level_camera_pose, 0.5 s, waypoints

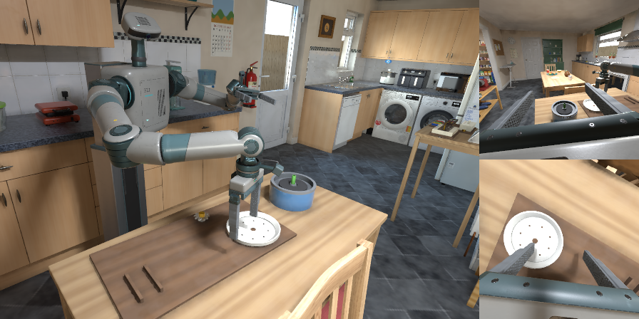R 43 499 716, 1 100 0, -47 0 -88, 122. L 116 234 1299, 50 7 -86, -85 -13 -51, 128. Base. Camera 583, 2 38 93, 100 -6 0
R511625429501600500453500412122 L529559575550507414415487449128 B500500500

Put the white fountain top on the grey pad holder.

R510625428500600500453500412122
